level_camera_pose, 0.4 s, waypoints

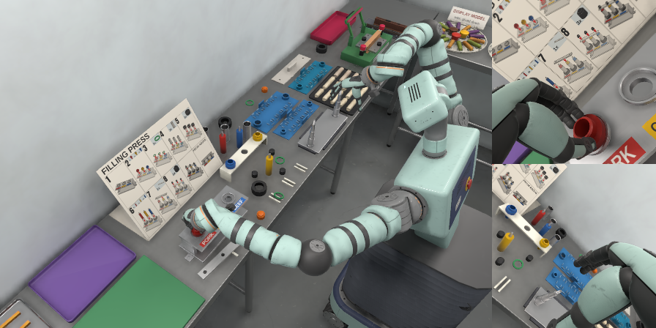R 322 837 1013, 0 100 0, -80 0 60, 81, tips 13 -10 103, 18 89 104, 3 90 105. L -155 1068 689, 4 100 3, 78 -1 -62, 23, tips 13 -21 104, 18 -58 105, 3 -56 105. Base. Camera 1181, 0 75 67, 100 0 0
R581709503500600500420500560081t500500500i500500500m500500500 L461767422504600503578499438023t500500500i500500500m500500500 B500500500

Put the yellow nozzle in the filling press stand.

L466762432504600503578499438043t500512500i500489500m500487500
